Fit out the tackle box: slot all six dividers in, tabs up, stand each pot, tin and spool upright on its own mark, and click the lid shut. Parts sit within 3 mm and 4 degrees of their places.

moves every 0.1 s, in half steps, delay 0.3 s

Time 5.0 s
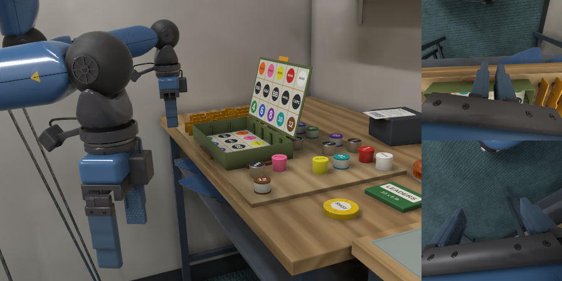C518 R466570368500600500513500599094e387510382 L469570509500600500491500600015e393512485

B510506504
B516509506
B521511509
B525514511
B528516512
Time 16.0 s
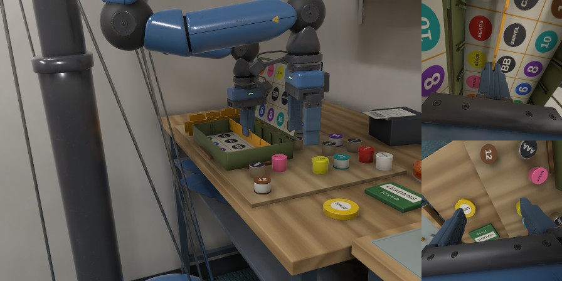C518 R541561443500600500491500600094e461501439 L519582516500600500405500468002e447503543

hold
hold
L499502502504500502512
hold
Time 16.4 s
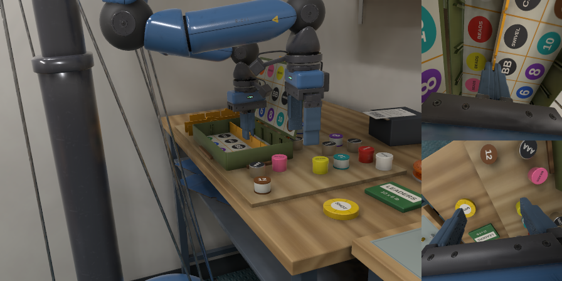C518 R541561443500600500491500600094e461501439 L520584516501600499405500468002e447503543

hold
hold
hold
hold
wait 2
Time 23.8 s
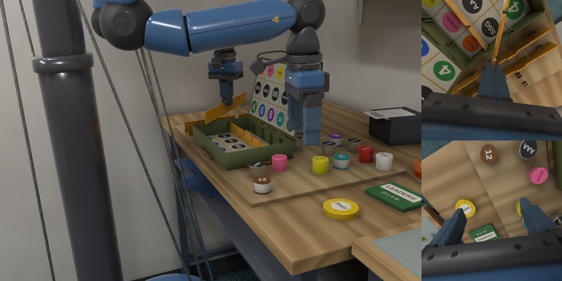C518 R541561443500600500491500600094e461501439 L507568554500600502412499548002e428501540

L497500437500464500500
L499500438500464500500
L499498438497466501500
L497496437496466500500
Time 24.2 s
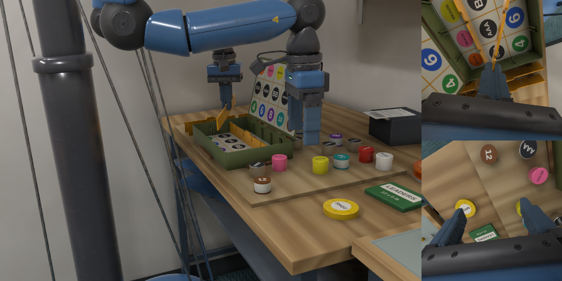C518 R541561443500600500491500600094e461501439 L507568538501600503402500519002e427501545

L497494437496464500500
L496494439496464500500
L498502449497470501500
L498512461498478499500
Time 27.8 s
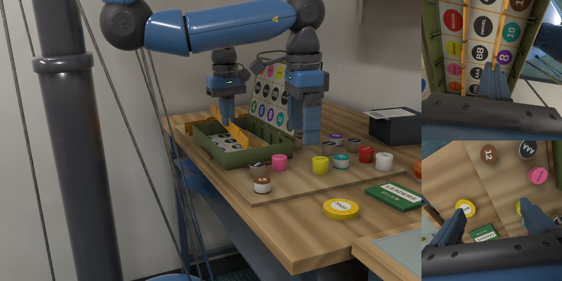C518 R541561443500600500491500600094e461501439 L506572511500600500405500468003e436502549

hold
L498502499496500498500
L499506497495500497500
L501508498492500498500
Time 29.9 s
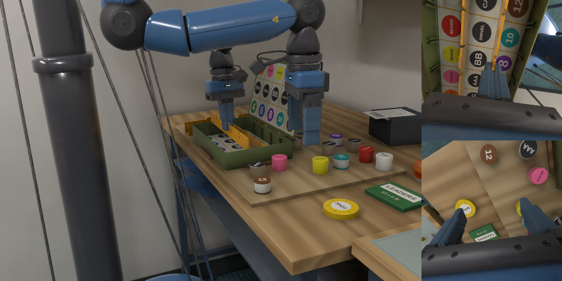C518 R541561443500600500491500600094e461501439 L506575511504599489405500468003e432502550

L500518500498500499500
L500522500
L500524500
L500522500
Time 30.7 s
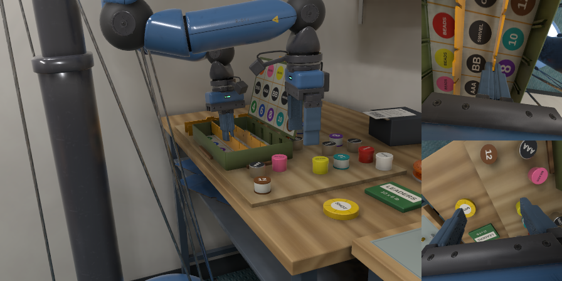C518 R541561443500600500491500600094e461501439 L506583511504599487405500468003e433502549

hold
hold
L500500500500500500512
hold
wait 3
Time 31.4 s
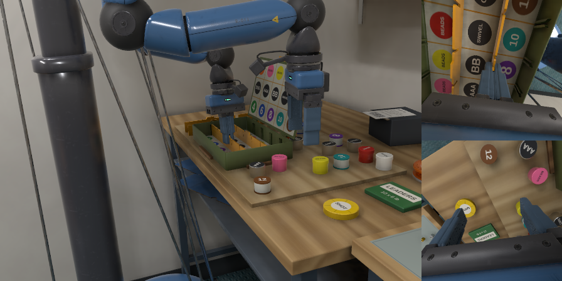C518 R541561443500600500491500600094e461501439 L506585511504599487405500468003e433502549

hold
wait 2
L500480500
L500460500
L497452505502504501500
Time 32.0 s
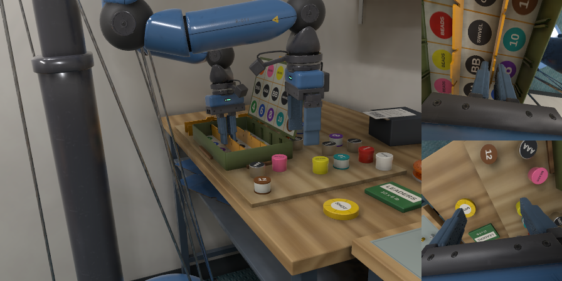C518 R541561443500600500491500600094e461501439 L506585511504599487405500468015e433502549

L496454512502510501500
L494466520502520501500
L492482528502530501500
L493494535504536502500
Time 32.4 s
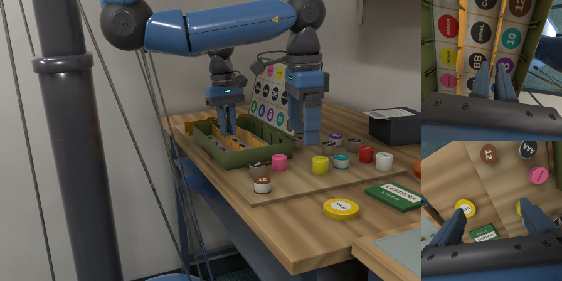C518 R541561443500600500491500600094e461501439 L506578511504599487405500470015e432502549

L492498536504536500500
L492498536503536499500
L492498536503536499500
L492498536504536500500
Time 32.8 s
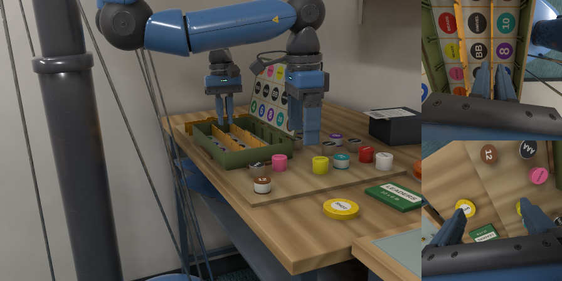C518 R541561443500600500491500600094e461501439 L504573517501599488400500490015e429501549

L492498536504536500500
L492498536504538500500
L492498536503538499500
L494498537504536497500
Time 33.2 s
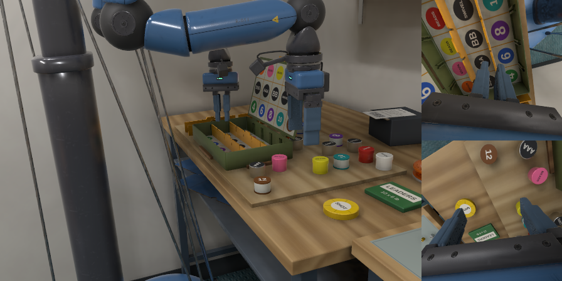C518 R541561443500600500491500600094e461501439 L502572525498600491402500518015e426501547

L494498537504536497500
L492500536503536499500
L492500536503536499500
L492500536504536497500
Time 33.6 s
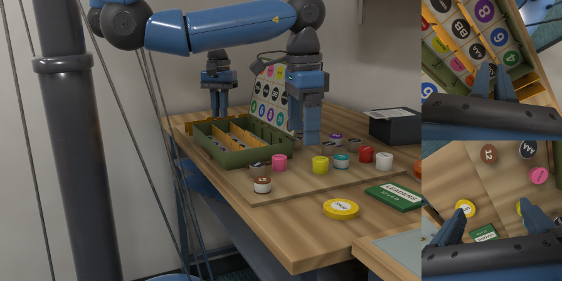C518 R541561443500600500491500600094e461501439 L501572533497600494410500544015e424500545

L494502537504536497500
L495502536504538497500
L495500536504538497500
L494498537504536497500
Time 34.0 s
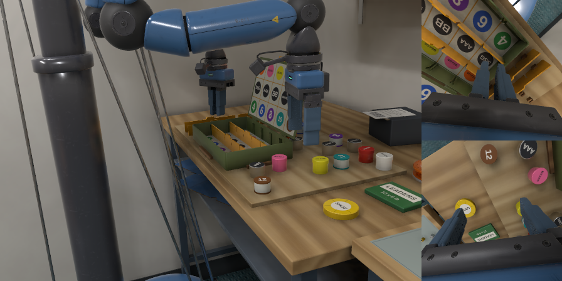C518 R541561443500600500491500600094e461501439 L499572541497600496426500567015e422500542

L493500535501536498500
L492508532501534498500
L494516528501530498500
L497524519501518498500
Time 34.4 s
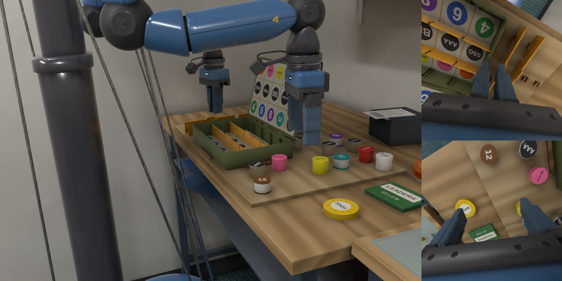C518 R541561443500600500491500600094e461501439 L498572550499600499448500585015e421499539

L500526509501508498500
L499516502
L500504500
hold
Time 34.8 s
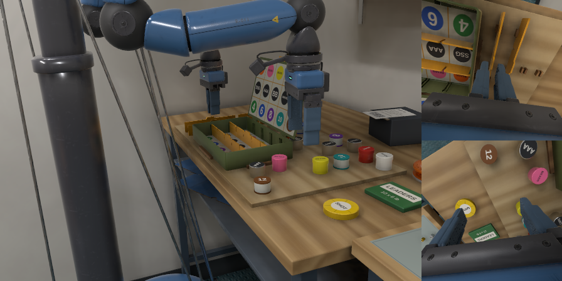C518 R541561443500600500491500600094e461501439 L497575555500600500466500594015e421499536

hold
L500514500
L500530500
L501532498
L501526498
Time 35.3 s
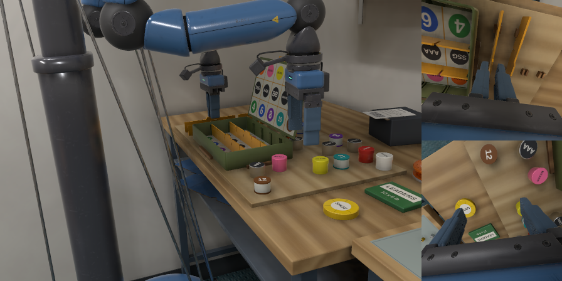C518 R541561443500600500491500600094e461501439 L496578556500600500468500595015e421499536

L500514500
hold
hold
L498500499500500500486
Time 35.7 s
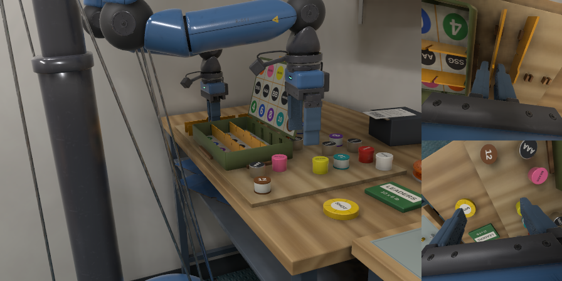C518 R541561443500600500491500600094e461501439 L497584556500600500468500595015e423500536

hold
L500500500
hold
hold
hold
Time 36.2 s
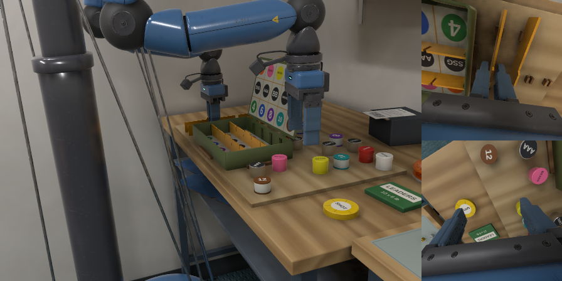C518 R541561443500600500491500600094e461501439 L496585556500600500468500595014e423500536

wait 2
L500480500
L500462500
L500452496
L503448490
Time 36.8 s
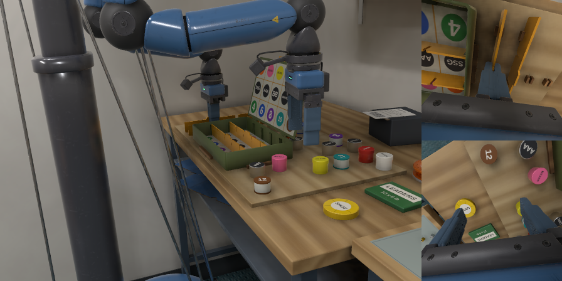C518 R541561443500600500491500600094e461501439 L496584556500600500468500595002e423500536

L507452474
L512462456
L519474433
L526484412
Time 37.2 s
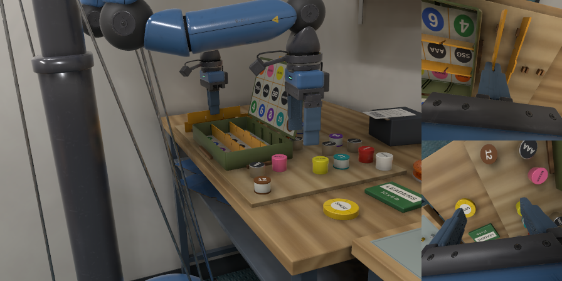C518 R541561443500600500491500600094e461501439 L497575555500600500468500595002e421499536

L531494403
L532500401499500502500
L533500400
L535498401
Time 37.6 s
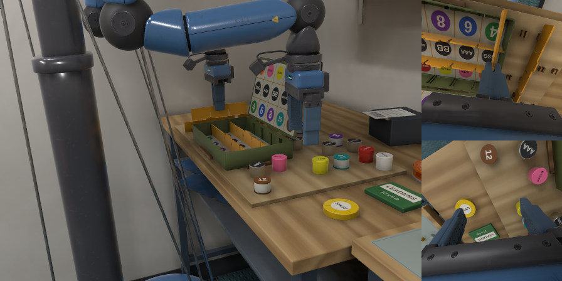C518 R541561443500600500491500600094e461501439 L502568538500600501468499595002e422499544

L536496402
L538496402
L539494410
L537492422
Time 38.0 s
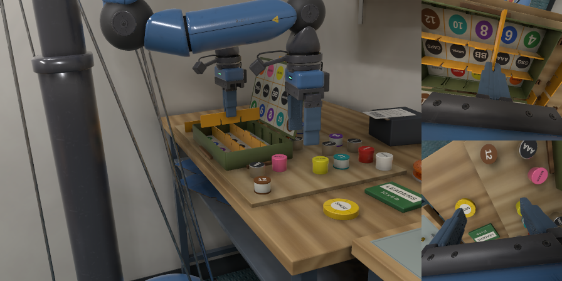C518 R541561443500600500491500600094e461501439 L509568516500600501468499595002e434502548

L528500443498502499500
L518512462
L510522481
L504524493
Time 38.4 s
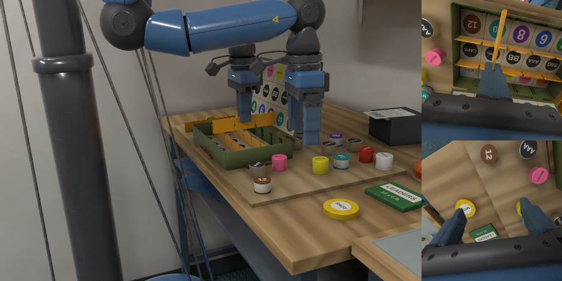C518 R541561443500600500491500600094e461501439 L516567499499600501468499595002e449503541

L501514498
L500504500
hold
hold
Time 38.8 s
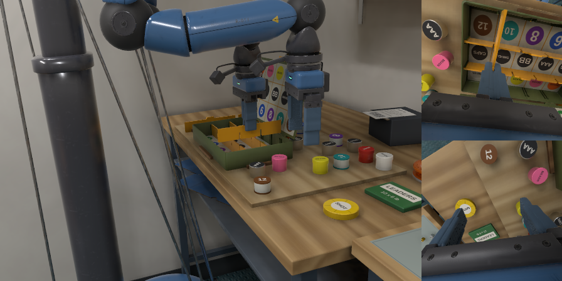C518 R541561443500600500491500600094e461501439 L519571494500600500469500595002e453503538

L500502500
L500506500500498500500
L500508500
L498510499
L498512499
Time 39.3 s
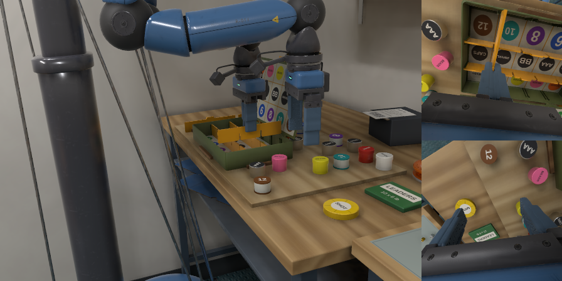C518 R541561443500600500491500600094e461501439 L519572494500600500469500595002e453503538

L500514500
L500520500
L500524500
L500526500
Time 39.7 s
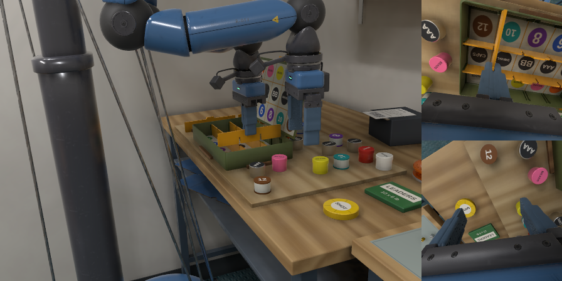C518 R541561443500600500491500600094e461501439 L519574494500600500468500595002e454503538

L500526500
L499522502
L500518500
L500512500
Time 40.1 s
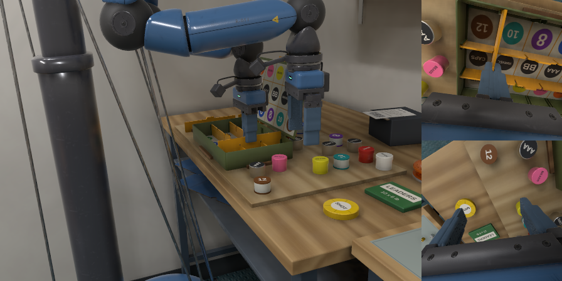C518 R541561443500600500491500600094e461501439 L519579494500600500468500595002e455503538

L500506500
hold
hold
L500502500500500500512
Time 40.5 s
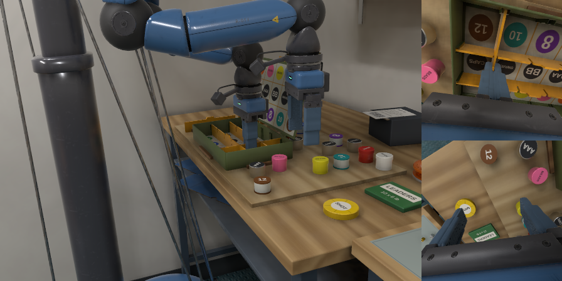C518 R541561443500600500491500600094e461501439 L519584494500600500468500595002e456503537

hold
hold
hold
hold
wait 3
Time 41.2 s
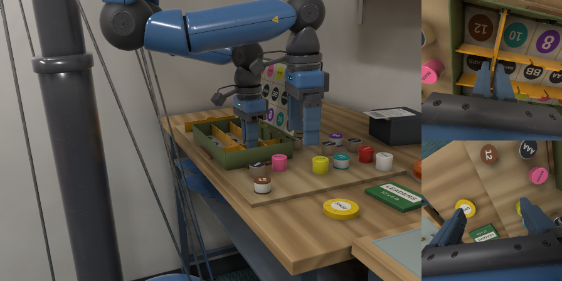C518 R541561443500600500491500600094e461501439 L519584494500600500468500595014e456503537

hold
hold
hold
L498500499
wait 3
L499480502
